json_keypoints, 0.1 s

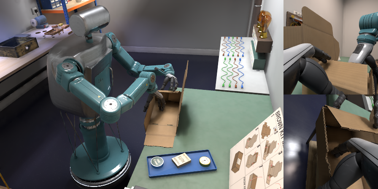R 472 -47 797, -20 -27 -94, 58 74 -34, 96, tips 16 -12 123, 21 106 124, 4 106 125. L 522 81 852, -15 -86 -48, -73 43 -53, 96, tips 15 13 123, 21 -105 125, 4 -107 125. Base. Camera 808 -1097 1582, -30 80 -52, 95 31 -8
{"right": {"points": [495.9, -14.5, 909.7, 438.8, -90.5, 816.3, 505.6, -4.1, 777.1], "thumb": [15.7, -11.8, 122.8], "index": [21.0, 105.7, 124.2], "middle": [3.9, 106.5, 125.0]}, "left": {"points": [540.8, 184.7, 909.3, 479.9, 105.8, 820.8, 564.7, 56.4, 882.6], "thumb": [15.4, 13.3, 122.6], "index": [21.2, -104.6, 124.6], "middle": [3.9, -106.7, 125.2]}, "base": [0.0, 0.0, 0.000]}

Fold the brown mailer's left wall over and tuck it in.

{"right": {"points": [498.6, -11.9, 898.8, 439.1, -90.2, 808.8, 504.4, -4.5, 765.8], "thumb": [15.3, -12.6, 123.1], "index": [20.9, 105.4, 124.3], "middle": [3.2, 129.2, 118.3]}, "left": {"points": [542.5, 184.8, 907.9, 484.6, 103.9, 821.7, 563.6, 58.1, 879.2], "thumb": [15.1, 8.0, 123.6], "index": [21.6, -105.4, 123.6], "middle": [4.4, -106.0, 124.8]}, "base": [0.0, 0.1, 0.000]}
